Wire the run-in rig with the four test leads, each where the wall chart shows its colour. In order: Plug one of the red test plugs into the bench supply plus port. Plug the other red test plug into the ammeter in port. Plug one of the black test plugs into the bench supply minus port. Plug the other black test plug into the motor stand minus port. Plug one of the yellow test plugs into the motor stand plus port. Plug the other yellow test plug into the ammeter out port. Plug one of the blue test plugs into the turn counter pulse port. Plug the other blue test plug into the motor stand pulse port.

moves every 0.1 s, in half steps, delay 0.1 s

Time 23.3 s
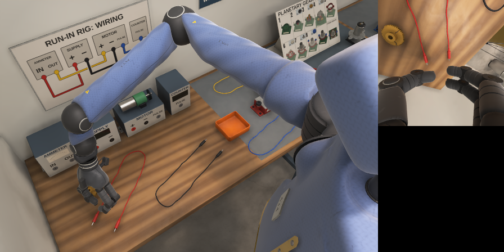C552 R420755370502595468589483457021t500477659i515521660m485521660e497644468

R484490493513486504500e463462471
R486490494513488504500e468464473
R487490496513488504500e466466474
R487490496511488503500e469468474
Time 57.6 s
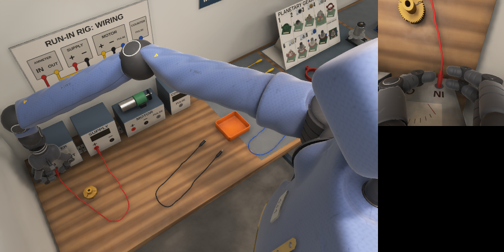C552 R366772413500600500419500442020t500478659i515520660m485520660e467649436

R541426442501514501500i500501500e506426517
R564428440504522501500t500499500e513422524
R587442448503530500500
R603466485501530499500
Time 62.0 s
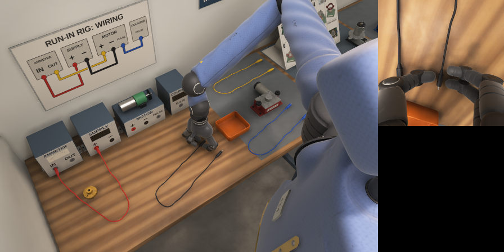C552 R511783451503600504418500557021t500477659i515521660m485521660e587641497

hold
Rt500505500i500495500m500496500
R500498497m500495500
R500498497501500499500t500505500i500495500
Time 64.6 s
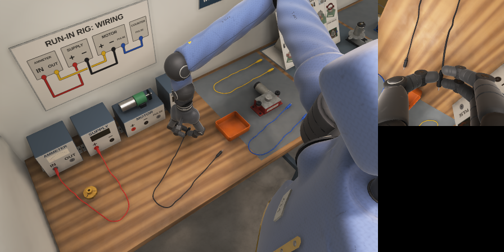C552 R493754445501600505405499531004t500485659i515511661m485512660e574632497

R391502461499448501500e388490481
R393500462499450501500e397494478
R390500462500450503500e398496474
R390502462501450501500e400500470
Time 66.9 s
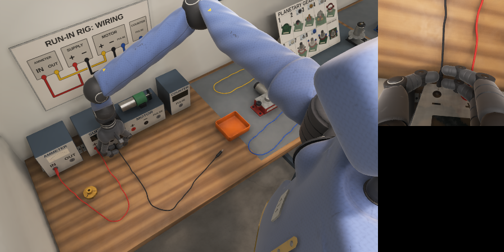C552 R422774442497600503420500440004t500485659i515511661m485512660e512637479

R499498507
R499496507503500500500
R499496504
R497496503
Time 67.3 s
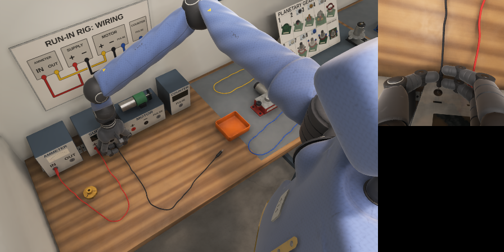C552 R421774444497600505420500440004t500485659i515511661m485512660e512637479

R496496504
R496496507
R496496507e494498497
R496498507
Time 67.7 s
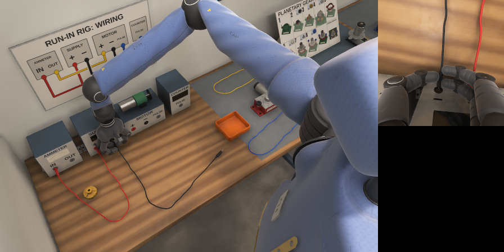C552 R420774446497600505420501440004t500485659i515511660m485512660e512637478

R494496508
R493494510
R491496508
R491496508
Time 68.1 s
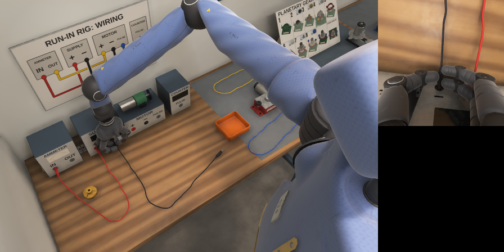C552 R419774447497600506420501440004t500485659i515510660m485512660e511637478

R493494510t500505497i500496498m500496498
R491494511
R490496515t500506497i500495497m500495498
R489496517
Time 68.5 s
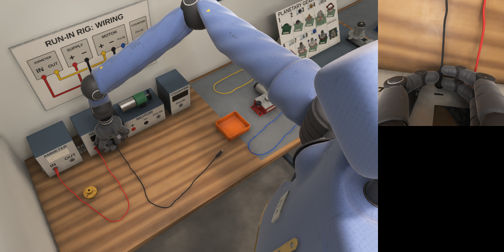C552 R418774448497600505420501440004t500485659i515511660m485512660e511637478

R489494520501502501500t500507496i500494497m500494497
R489494520
R501498499501500501500t500508495i500492496
R501496499
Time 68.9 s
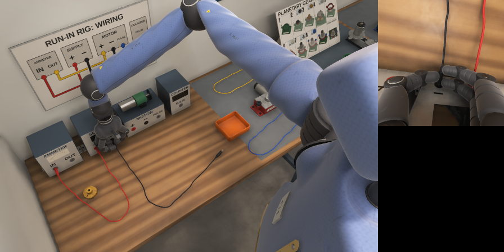C552 R418774449497600505420501440004t500485659i515512661m485512660e510637478

Rt500509495m500493496
hold
Rt500510495i500491496m500492496
hold
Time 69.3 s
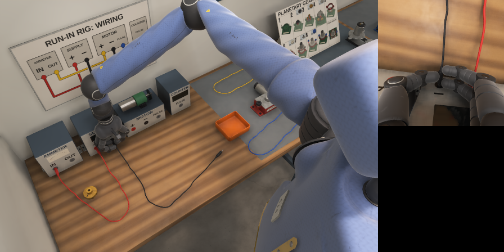C552 R418774449497600506420501440004t500485659i515511660m485512660e511637478

Rt500506496i500494497m500495497
R501496499501502501500t500501499i500499499m500499499
Rt500499500i500501500m500501500
Rt500497500i500503500m500503500
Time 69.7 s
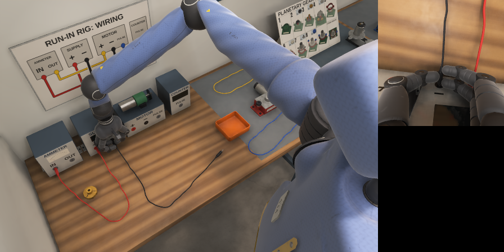C552 R418774449496600506420501440004t500485659i515511660m485512660e511637478

R503496497497500500500t500495500i500504500m500504500
R503500494496500499500t500493500i500508500m500507500
R504502493496500499500t500496500i500507500
R506502492
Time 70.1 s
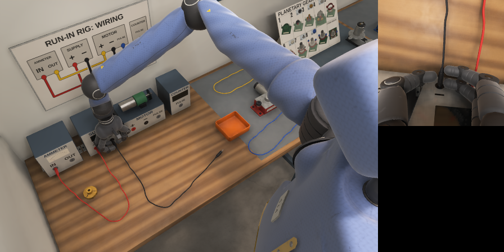C552 R419775448497600504420500440016t500479659i515517660m485518660e511638478

R504500493
R503498494
Rt500504500i500497500m500497500
Rt500507500i500495500m500495500
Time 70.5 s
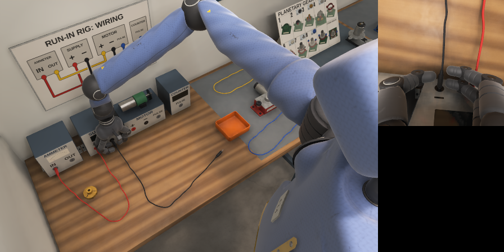C552 R419775447497600503420500440019t500479659i515520660m485520660e512638478

Ri500495500m500495500
Rt500504500i500495500m500495500
Rt500498500i500495500m500495500
Ri500495500m500500499
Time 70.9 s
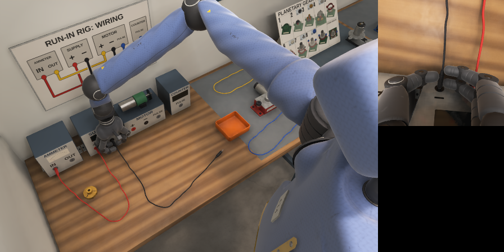C552 R419775448497600503420500440008t500485659i515515661m485515661e512638478

Rt500501498i500499499m500498498
Rt500510495i500495496m500493496
Rt500516491i500489493m500487494
Rt500517489i500487492m500485492
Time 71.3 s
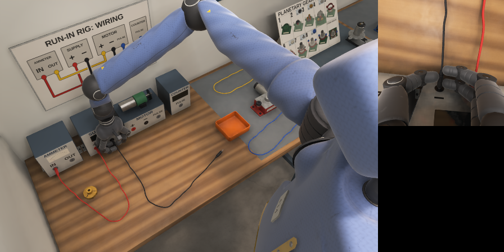C552 R419775448497600503420500440005t500485658i515512659m485513660e512638478

Rt500516490
Ri500487493
hold
hold
R501496499499500499500
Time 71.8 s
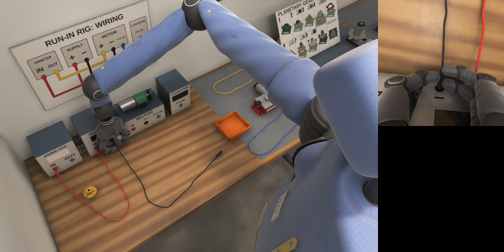C552 R419775447497600503420500440003t500486657i515512659m485513659e512638478

R501494499497500497500
R500494500497500497500
R499494501
R497494506
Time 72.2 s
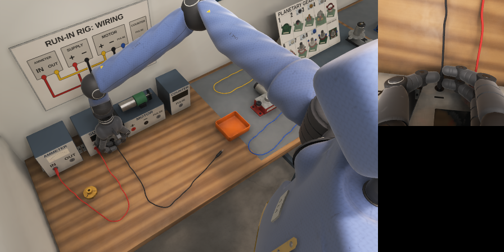C552 R419775447499600501420500440003t500486657i515512659m485513659e511638478

R493496510
R491496514
R490496515
R487496518
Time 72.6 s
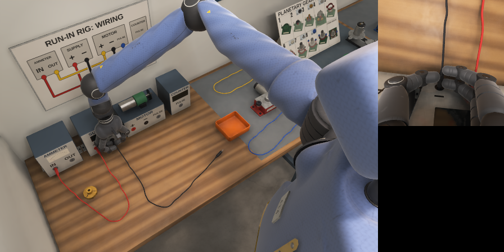C552 R419775448499600502420500440003t500486658i515512659m485513660e511638478

R489496517
R489496520
R501498499
R500496497
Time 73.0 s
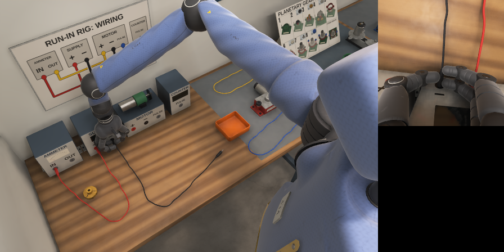C552 R418775449498600503420500440003t500486658i515512659m485512660e511639478

hold
hold
hold
R500496500
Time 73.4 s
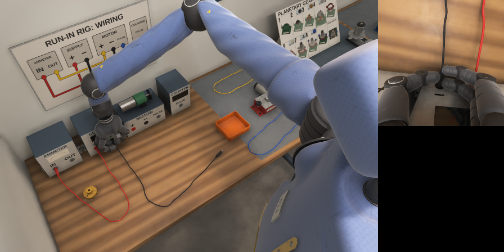C552 R418775449498600503420500440003t500486657i515512659m485512659e511639478

hold
R503494497
R503494494
hold
hold
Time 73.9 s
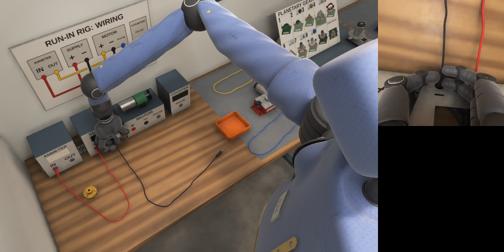C552 R418775449498600502420500441003t500486658i515512659m485512659e511639478

R504496493m500486493
Rt500509495i500493496m500492496
Rt500498499i500503499m500502499
R506496492t500492501i500508500m500507500
R506494492499500499500t500492501i500509500m500508500
R504488493i500506501
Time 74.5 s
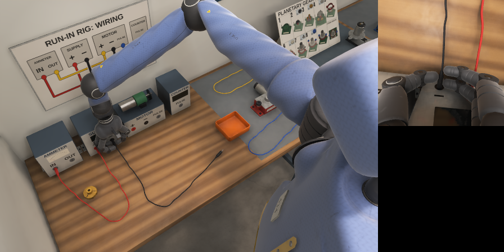C552 R419775448499600502420500440012t500482658i515516659m485516659e511638478

R506472492m500502501
R511452483500502500500m500501500
R523434463501510499500
R537426447503520500500i500501500
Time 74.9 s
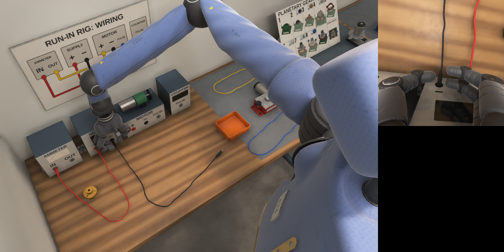C552 R421768445499600501419500442020t500477659i515520660m485521660e513636479

R557432435503528500500e524472513
R575440434501536499500e528472514
R595460457501538499500
R610480481500538497500
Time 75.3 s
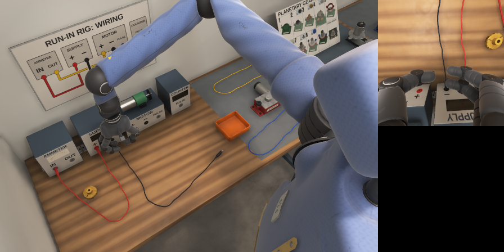C552 R434754432498600504408500462021t500477659i515521660m485521660e519630482

R620494497499538499500
R622496504499536499500
R620496505500534497500
R619496504500536497500
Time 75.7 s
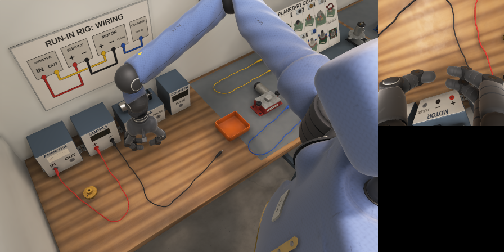C552 R460753432499600504401500489021t500477659i515521660m485521660e537631490

R620498502500536497500
R620498502500534497500
R619498504500534497500
R620496505499536499500e609494514
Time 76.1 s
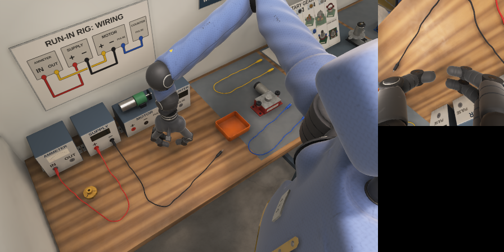C552 R486752434501600505401500516021t500477659i515521660m485521660e559634496

R619496504499536499500
R617498502500534497500
R616510504500534497500
R606526502500532497500
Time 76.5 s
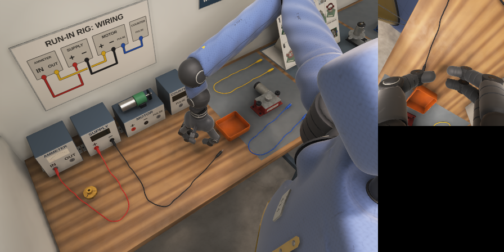C552 R512753435502600504409500541021t500477659i515521660m485521660e584635498

R581552502500524497500
R552570499499516499500
R524564499
R509546497500502500500
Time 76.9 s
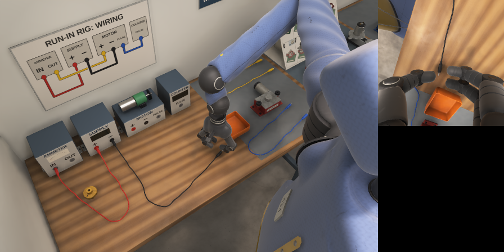C552 R528765436504600503417502556021t500477659i515521660m485521660e600639496

R503524497
hold
hold
hold
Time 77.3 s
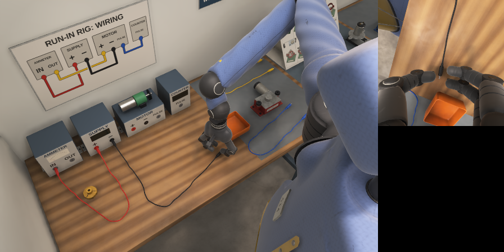C552 R528770436504600503417502556021t500477659i515521660m485521660e600640496

hold
hold
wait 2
R500512497501500501500
R501528499503502503500
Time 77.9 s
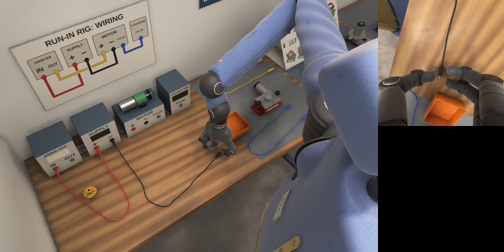C552 R528770436504600503417502556021t500477659i515521660m485521660e600640496

R501540499e489506500
R501542499501502501500
R499536499
R503528497
